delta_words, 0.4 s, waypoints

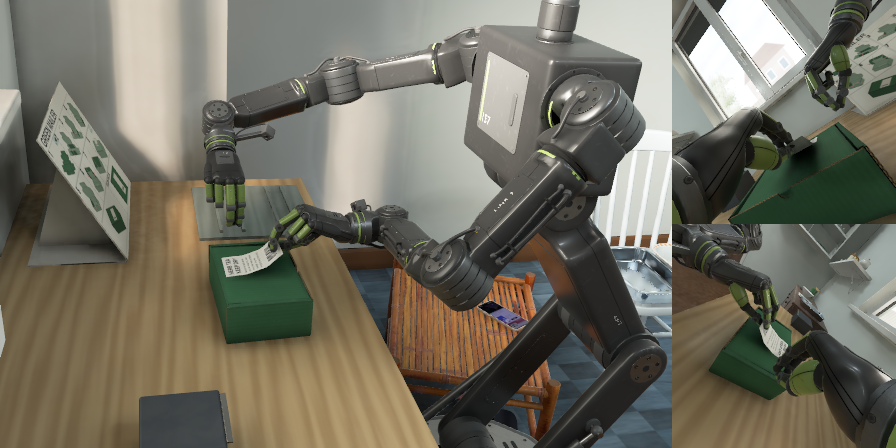R -157 619 1315, 8 95 -30, 24 -31 -92, 0, tips 16 43 123, 24 52 125, 5 48 125, -10 41 60, -21 41 54. L -65 627 1224, -75 61 -23, 59 79 16, 0, tips 16 -44 124, 25 -52 125, 6 -53 124, -10 -43 56, -22 -42 51. Base. Camera 739, 3 42 91, 100 -7 0

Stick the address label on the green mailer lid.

R right 12 down 8 near 56t500501500i499498499m500500500r500500500l500500500 L right 7 down 13 away 2 tipaway 1 tipright 3t502463477i493521489m499519488r500500500l500500500
